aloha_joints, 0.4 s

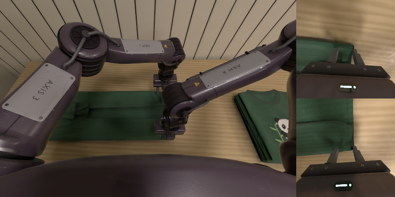R joints 100 24 -120 131 -65 -10 13, 284 -83 37, 0 0 -100, 0 -100 0, 46. L joints 95 -12 -120 58 -65 20 -17, 519 -83 36, 0 0 -100, 0 -100 0, 46. Torso joints 705. Base. Head 0 58. Camera 125 -2 602, 53 0 -85, 0 -100 0
[1.656, -0.217, -2.087, 1.008, -1.143, 0.344, -0.289, 0.41, 1.743, 0.415, -2.086, 2.293, -1.130, -0.171, 0.225, 0.42, 0.705, 0.000, 0.000, 0.000, -0.003, 1.012]

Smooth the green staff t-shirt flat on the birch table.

[1.656, -0.229, -2.097, 0.971, -1.146, 0.366, -0.310, 0.41, 1.741, 0.404, -2.078, 2.318, -1.140, -0.179, 0.260, 0.42, 0.705, 0.000, 0.000, 0.000, -0.005, 1.011]
